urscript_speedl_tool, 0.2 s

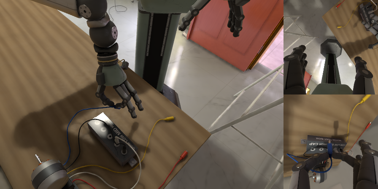R -48 521 355, 15 88 -44, 89 -31 -33, 6, tips 0 -14 130, 23 80 144, 0 10 131, -23 78 145. L 212 288 484, 0 100 0, -100 0 -7, 126, tips 0 76 145, 23 -74 147, 0 -74 147, -23 -74 147. Base. Camera 634, 6 78 62, 100 -7 0

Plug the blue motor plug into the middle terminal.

speedl(in_tool([-0.101, 0.019, 0.039, -0.09, -0.64, -0.78]), a=5) # right
rq_move(255) # right
set_thumb([0.000, -0.015, 0.008]) # right
set_index([0.000, -0.010, 0.007]) # right
set_middle([0.000, 0.020, 0.015]) # right
set_ring([0.000, -0.007, 0.004]) # right
speedl(in_tool([0.000, 0.000, 0.000, 0.00, 0.00, 0.00]), a=5) # left
rq_move(0) # left
set_thumb([0.000, 0.000, 0.000]) # left
set_index([0.000, 0.000, 0.000]) # left
set_middle([0.000, 0.000, 0.000]) # left
set_ring([0.000, 0.000, 0.000]) # left
set_base([0.000, 0.000, 0.00])
